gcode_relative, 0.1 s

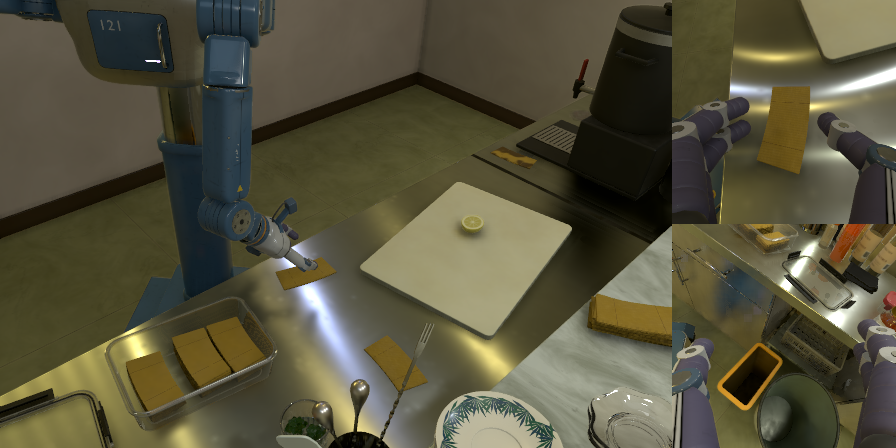R 624 -322 165, 29 81 -52, 94 -12 33, 126, tips 0 -75 146, 12 74 147, -12 74 147. L 398 370 71, -54 45 -71, 74 66 -14, 62, tips 0 40 146, 12 -39 147, -12 -39 147. Camera 1290 490 816, -80 -5 -60, -9 100 4

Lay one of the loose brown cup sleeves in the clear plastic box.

T2 G91 G1 X-1.1 Y0.8 Z-9.9 A-0.2 B-0.5 C-2.1 S62.3
